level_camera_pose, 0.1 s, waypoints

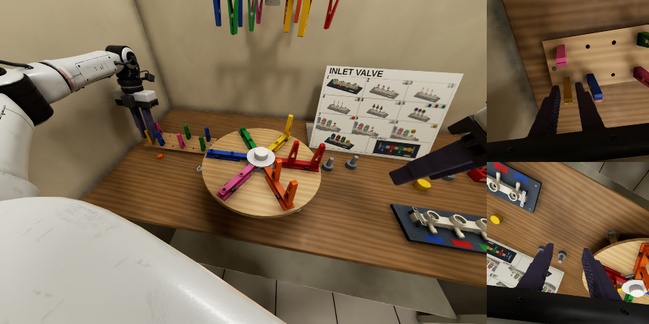R 292 208 175, 8 93 36, -99 12 -10, 50. L -373 387 523, -3 99 -17, 98 0 -18, 27. Base. Head 28 46. Camera 443, 0 72 70, 100 0 0
R573552294508593536401512490050 L407597381497599483598500482027 B500500500 E500500

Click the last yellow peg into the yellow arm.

R573552294508593536401513490050 L407597381497599483599500483004 E498501
